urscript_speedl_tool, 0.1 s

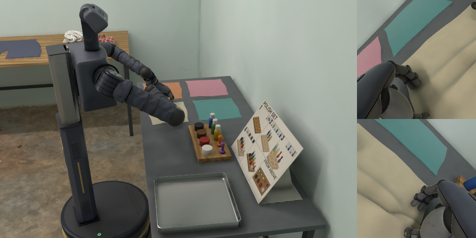R -58 1054 1806, 0 100 1, 97 0 23, 38, tips 15 20 124, 24 73 125, 6 73 125, -10 40 66, -22 39 59. L -98 1054 2007, 1 100 0, -100 1 -3, 49, tips 15 -15 124, 24 -78 125, 6 -79 125, -10 -40 66, -21 -39 59. Base. Camera 1070, -1 50 86, 100 1 0

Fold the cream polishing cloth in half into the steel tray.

speedl(in_tool([0.002, -0.001, 0.010, 0.04, -0.03, 0.00]), a=5) # right
rq_move(155) # right
set_thumb([0.000, 0.000, 0.000]) # right
set_index([0.000, 0.000, 0.000]) # right
set_middle([0.000, 0.000, 0.000]) # right
set_ring([0.000, 0.000, 0.000]) # right
set_little([0.000, 0.000, 0.000]) # right
speedl(in_tool([-0.003, 0.004, 0.004, -0.03, 0.00, 0.00]), a=5) # left
rq_move(125) # left
set_thumb([0.000, 0.000, 0.000]) # left
set_index([0.000, 0.000, 0.000]) # left
set_middle([0.000, 0.000, 0.000]) # left
set_ring([0.000, 0.000, 0.000]) # left
set_little([0.000, 0.000, 0.000]) # left
set_base([0.000, 0.000, 0.00])
